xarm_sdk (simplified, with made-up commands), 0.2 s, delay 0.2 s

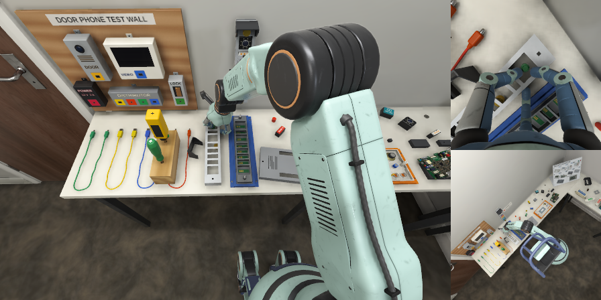R 556 243 39, 27 21 -94, 31 -94 -12, 30, tips 0 -15 146, 15 9 146, -31 18 146. Base. Camera 42 209 682, 52 -1 -85, -1 -100 0
arm.set_servo_cartesian([556.4, 242.9, 38.8, -172.9, -18.8, 15.9])
arm.set_gripper_position(179)
arm.move_thumb(0.0, -15.5, 146.3)
arm.move_index(15.4, 8.5, 146.2)
arm.move_middle(-30.7, 18.4, 146.3)
base.move(0.0, 0.0, 0.0)

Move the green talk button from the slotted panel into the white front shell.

arm.set_servo_cartesian([557.8, 246.5, 35.8, -183.2, -19.0, 18.5])
arm.set_gripper_position(175)
arm.move_index(15.4, 8.3, 146.2)
arm.move_middle(-30.4, 17.6, 146.2)
